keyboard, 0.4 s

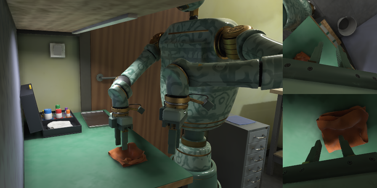R -70 366 811, 3 100 -4, 53 -5 -85, 46. L 102 271 594, -1 100 0, -38 -1 -92, 36. Base. Camera 404, 1 19 98, 100 -3 0

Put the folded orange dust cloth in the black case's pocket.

R> a1 f23
